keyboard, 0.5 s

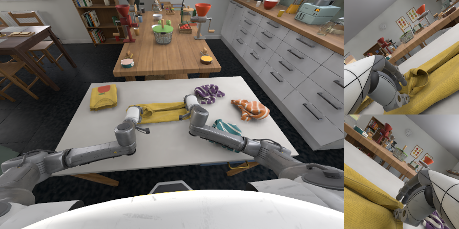R 98 576 515, -4 88 47, -8 -47 88, 19, tips 16 33 134, 25 69 135, 7 69 135, -11 67 131. L -194 565 416, -3 89 46, 8 46 -89, 17, tips 16 -34 134, 25 -69 135, 6 -66 135, -11 -65 131. Base. Camera 1412, 0 80 60, 100 0 0

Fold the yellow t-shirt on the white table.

R> a1 r3 w1 k2 z3 thumb 1 2 0 index 0 -2 0 L> r2 s1 k1 z5
